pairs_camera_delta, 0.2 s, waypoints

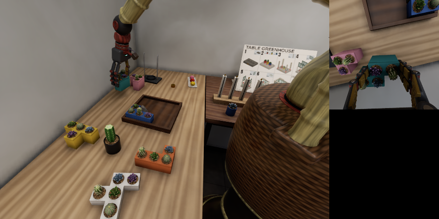R -242 -164 843, -21 75 63, -45 50 -74, 82. Base. Camera 464, 4 -82 -57

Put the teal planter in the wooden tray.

position x=+43 y=-6 z=-30 rotation rx=-0.8 ry=+12.1 rz=+7.9 grip=-12 | base forward=+0 left=+0 turn_left=+0.0
